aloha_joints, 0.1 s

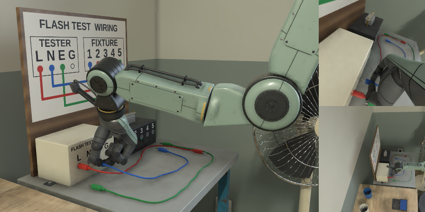R joints -53 14 89 -22 -96 111, 454 386 917, 3 40 -91, 55 -77 -32, 0, tips 22 43 129, 24 67 131, 8 54 76, -13 52 68. Torso joints 797. Base. Camera -323 498 1234, 93 -32 -20, -33 -94 0
[-0.930, 0.236, 1.553, -0.381, -1.674, 1.946, 0.00, 0.022, 0.043, 0.129, 0.024, 0.067, 0.131, 0.008, 0.054, 0.076, -0.013, 0.052, 0.068, 0.797, 0.000, 0.000, 0.000]

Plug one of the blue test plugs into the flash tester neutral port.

[-0.926, 0.244, 1.543, -0.377, -1.660, 1.941, 0.00, 0.023, 0.053, 0.124, 0.027, 0.056, 0.125, 0.008, 0.054, 0.076, -0.013, 0.052, 0.068, 0.797, 0.000, 0.000, 0.000]
